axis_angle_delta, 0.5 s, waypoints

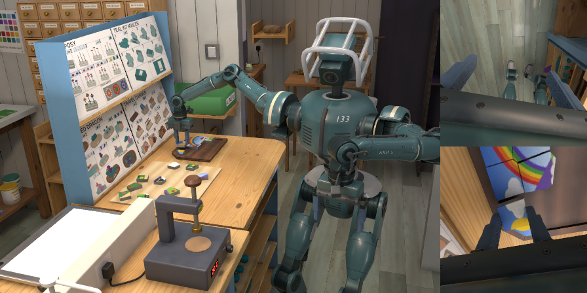R 17 -766 58, 0 0 -100, -28 96 0, 40. L 537 215 211, 0 0 -100, 0 -100 0, 110. Base. Camera 1554 583 886, -74 -54 -39, -57 82 -5

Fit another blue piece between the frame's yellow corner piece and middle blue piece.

right position: 0.0 0.0 -1.8; rotation: 0.13 -0.83 0.54 0.1; gripper: 3.7
left position: 0.0 0.0 0.0
base: 0.0 0.0 0.0
